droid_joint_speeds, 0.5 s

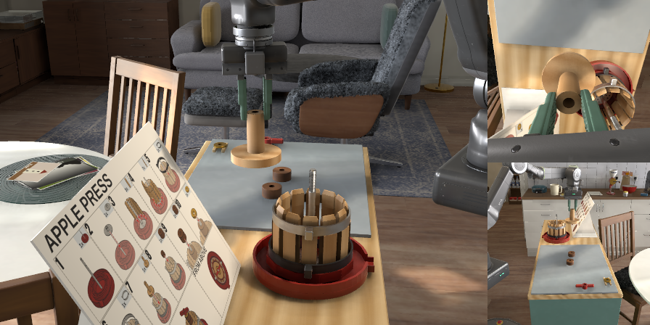R joints -69 48 45 1 87 121, 349 577 254, -2 0 -100, -79 -61 2, 29. Torso joints 506. Base. Camera -258 1418 561, 56 -74 -36, -80 -60 -1

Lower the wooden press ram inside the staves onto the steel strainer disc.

[-0.33, -0.12, -0.01, -0.02, 0.11, 0.02, 1.00, 0.000, 0.000, 0.000, 0.000]
